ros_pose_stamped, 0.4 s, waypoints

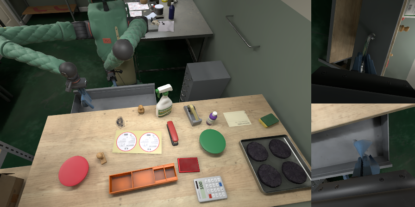R 631 -218 969, 0 0 -100, -3 -100 0, 4. L 463 -29 798, 89 21 -41, 42 -2 91, 11. Base. Camera 1356 164 1771, -57 9 -82, 16 99 0
right_pose: {position: {x: 0.6310, y: -0.2177, z: 0.9687}, orientation: {x: -1.000, y: 0.017, z: 0.001, w: 0.001}}
right_gripper: {position: 0.0036}
left_pose: {position: {x: 0.4631, y: -0.0287, z: 0.7976}, orientation: {x: 0.559, y: 0.626, z: 0.446, w: 0.312}}
left_gripper: {position: 0.0113}
base: {forward: 0.0000, left: 0.0000, turn_left: 0.000}

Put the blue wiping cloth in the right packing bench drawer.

right_pose: {position: {x: 0.6317, y: -0.2030, z: 0.8624}, orientation: {x: -0.998, y: 0.017, z: -0.001, w: -0.053}}
right_gripper: {position: 0.0063}
left_pose: {position: {x: 0.4641, y: -0.0298, z: 0.7975}, orientation: {x: 0.557, y: 0.628, z: 0.444, w: 0.314}}
left_gripper: {position: 0.0000}
